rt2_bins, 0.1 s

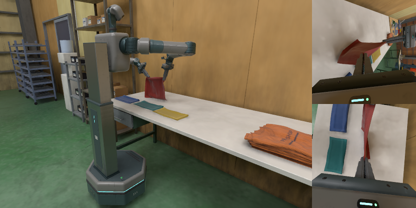R 558 -94 1042, 0 34 -94, 100 0 0, 3. L 558 151 1039, 0 -80 -60, -11 -60 79, 4. Base. Camera -791 -1391 1356, 66 69 -30, 72 -69 -1

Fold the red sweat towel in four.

0 119 128 123 128 129 128 255 119 128 123 128 129 128 255 128 128 128
